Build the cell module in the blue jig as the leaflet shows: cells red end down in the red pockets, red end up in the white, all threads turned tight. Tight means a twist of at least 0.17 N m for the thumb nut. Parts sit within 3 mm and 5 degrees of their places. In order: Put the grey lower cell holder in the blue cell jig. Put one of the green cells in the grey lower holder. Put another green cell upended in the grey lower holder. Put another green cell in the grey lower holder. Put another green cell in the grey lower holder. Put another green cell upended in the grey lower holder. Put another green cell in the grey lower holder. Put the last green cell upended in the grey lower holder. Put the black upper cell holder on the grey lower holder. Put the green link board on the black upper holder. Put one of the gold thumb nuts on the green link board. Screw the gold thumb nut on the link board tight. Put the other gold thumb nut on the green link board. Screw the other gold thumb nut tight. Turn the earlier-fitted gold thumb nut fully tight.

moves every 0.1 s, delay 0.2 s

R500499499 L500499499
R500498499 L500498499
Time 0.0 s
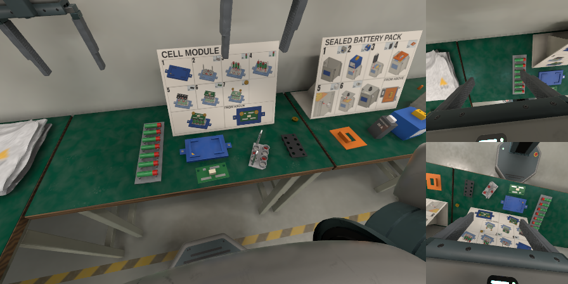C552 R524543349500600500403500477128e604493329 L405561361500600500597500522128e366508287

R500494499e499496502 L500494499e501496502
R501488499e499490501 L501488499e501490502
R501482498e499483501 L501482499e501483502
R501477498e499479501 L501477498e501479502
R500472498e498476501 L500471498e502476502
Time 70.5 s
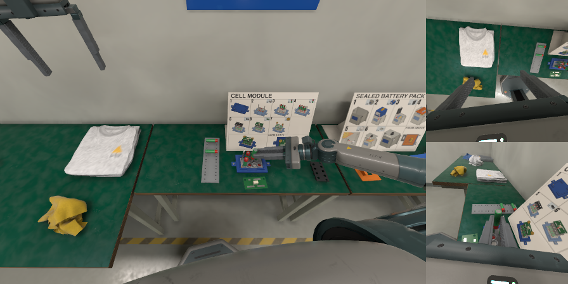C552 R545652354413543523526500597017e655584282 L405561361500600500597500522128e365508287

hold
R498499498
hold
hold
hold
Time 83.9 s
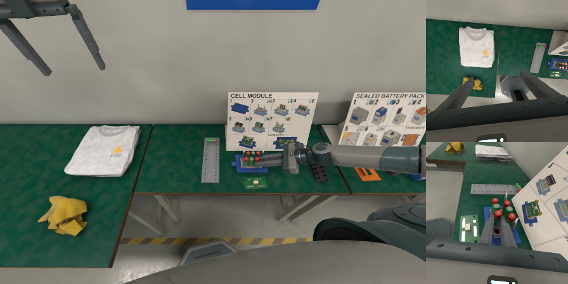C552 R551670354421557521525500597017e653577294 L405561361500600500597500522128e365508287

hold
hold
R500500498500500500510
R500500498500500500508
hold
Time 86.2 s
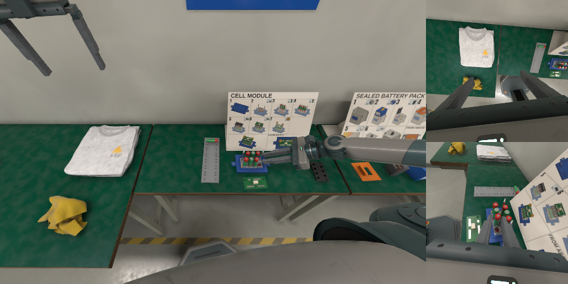C552 R556659351423561520525500597025e657567289 L405561361500600500597500522128e365508287

R483480499498498488500
R481482500498498487500
R471489507497498482500e481510541
R461496514497497477500
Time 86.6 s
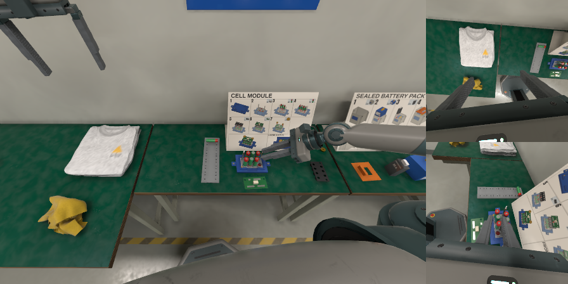C552 R553648350432571516522499597025e657561290 L405561361500600500597500522128e365508287

R460502520498498477500
R466506521498498481500
R472508518498499484500e458526549
R474509515499498486500e457541538
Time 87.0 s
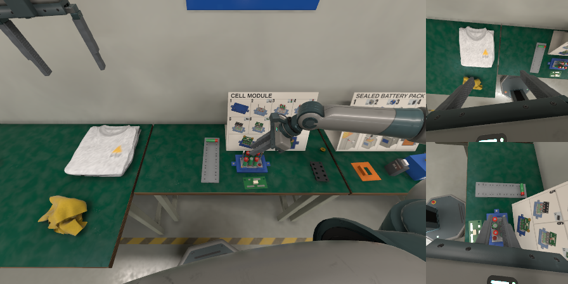C552 R540647355453588511518497598025e648566308 L405561361500600500597500522128e365508287

R472512516498498484500e446558536
R466515521498498481500e430562540
R460519527497498478500e413551548
R456523533497497475500
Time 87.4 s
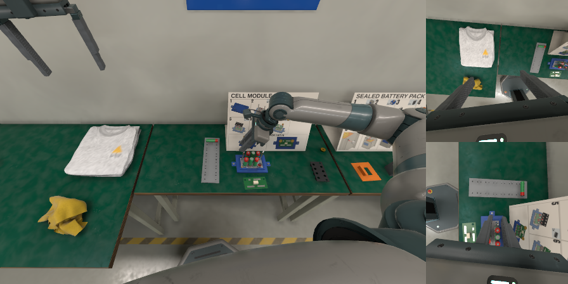C552 R530651362470595508515496599025e632579323 L405561361500600500597500522128e365508287

R456525537497496473500
R458525539497496472500
R461525539497496473500
R466523537497496475500
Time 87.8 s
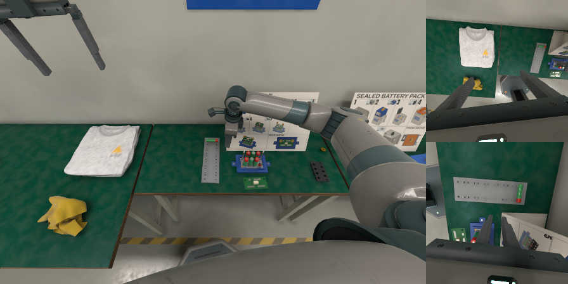C553 R515659373500600503510497599025e600593340 L405561361500600500597500522128e366508286

R470522535498496477500
R475519531499497480500
R480516527500497484500
R487509519500498489500
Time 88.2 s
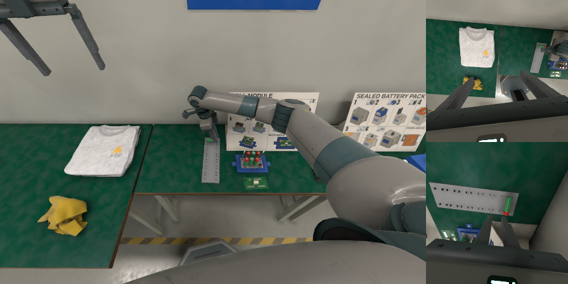C553 R503668386530595498505500600025e563593349 L405561360500600500597500522128e366508286

R495504511
hold
hold
hold
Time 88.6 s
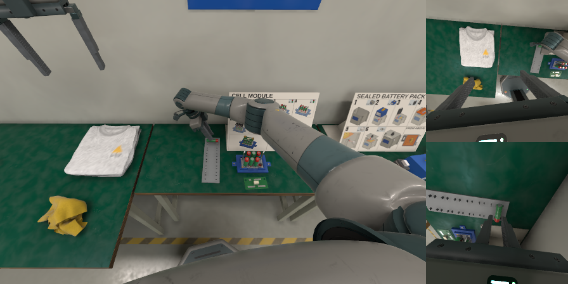C553 R498672392542591498503501600025e540591348 L406561360500600500597500522128e366508286

hold
hold
hold
R502499499
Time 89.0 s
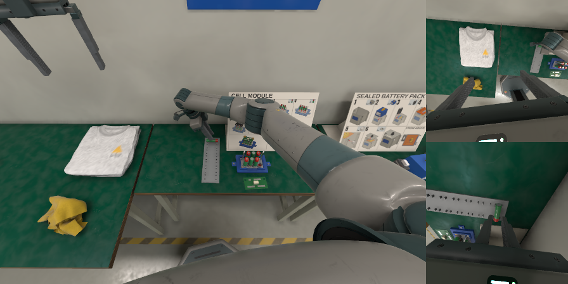C553 R498672393542591498503500600025e540591348 L405561360500600500597500522128e366508286

hold
hold
hold
hold
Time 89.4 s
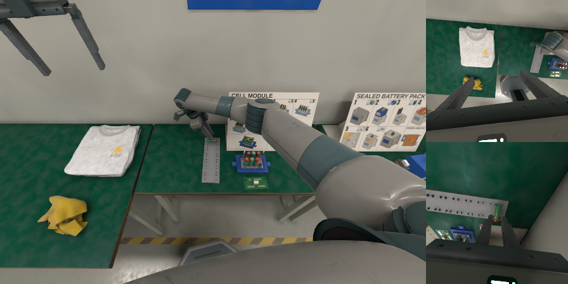C553 R498672393542591499503500600025e540591348 L405561360500600500597500522128e366508286

R501508499
R501516498
R501521498
R501517499e488505495
R501510499501499500500
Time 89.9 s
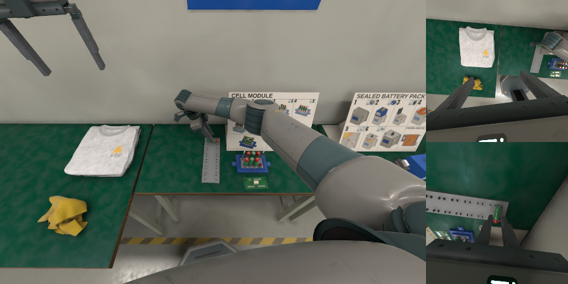C553 R498673393542591498503500600025e539593347 L405561360500600500597500522128e366508286

hold
hold
R502499499500500500500
hold
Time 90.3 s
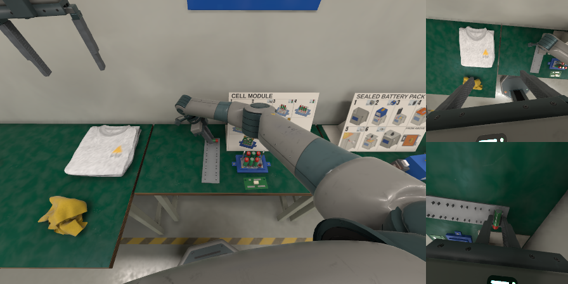C553 R498680392542591499502500600025e538594346 L405561360500600500597500522128e366508286

R501499499
hold
R501499499500500500475
hold
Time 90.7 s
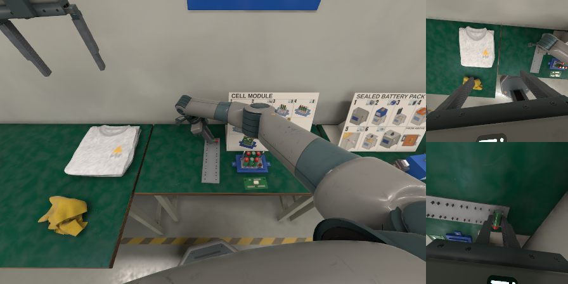C553 R498680393542591499502500600025e537594346 L405561360500600500597500522128e366508286

hold
hold
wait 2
R502486497500500502500
R503473494501501504500
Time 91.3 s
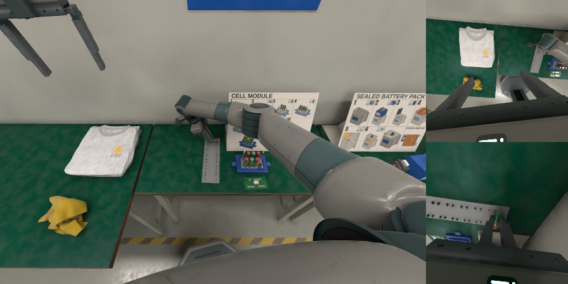C553 R498680393542591499502500600017e537594346 L405561360500600500597500522128e366508286

R507464488501501509500
R511465481502502514500
R514466476502502517500e570495505
R517465471502503521500
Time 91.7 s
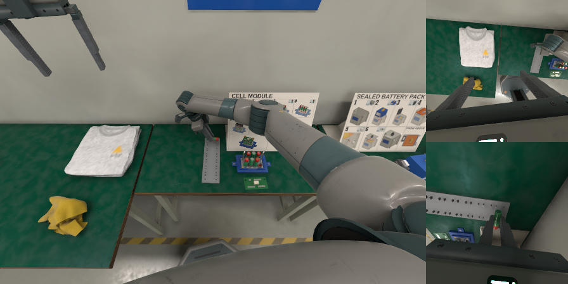C553 R499674391540592500503499600017e546592348 L406561360500600500597500522128e366508286

R520463468502503525500
R525463465502504529500e594509477
R533464464503504532500e603516460
R543467465504504534500e610514445
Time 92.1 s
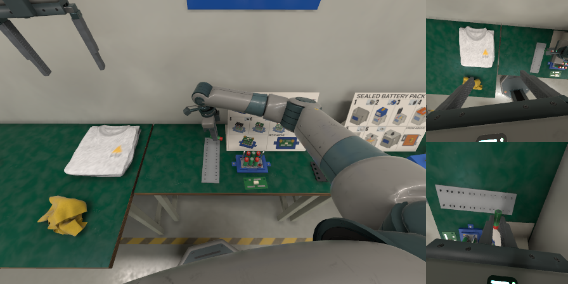C553 R503662383518598503505496600017e574591348 L405561360500600500597500522128e366508286

R552474468504504534500e614505432
R556480472504504534500e611491422
R558483474504503534500
R556483476504503533500
